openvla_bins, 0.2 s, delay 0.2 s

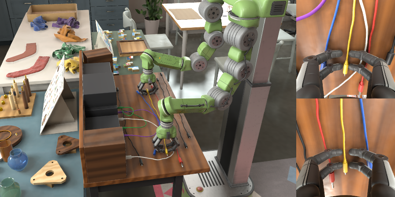R -2 -29 1995, -1 85 53, -98 9 -16, 13, tips 19 -14 130, 18 15 130, -18 15 131, -18 -15 131. L 84 250 1547, -1 85 53, 99 -7 14, 13, tips 18 14 130, 18 -15 131, -18 -15 131, -18 15 131. Base. Camera 1022, 1 -85 -53

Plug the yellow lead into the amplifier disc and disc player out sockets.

128 128 128 128 128 128 4 128 129 128 128 126 128 128 131 128 128 125 128 128 128 128 128 128 128 3 128 127 128 128 130 128 128 125 128 128 129 128 128 128 128
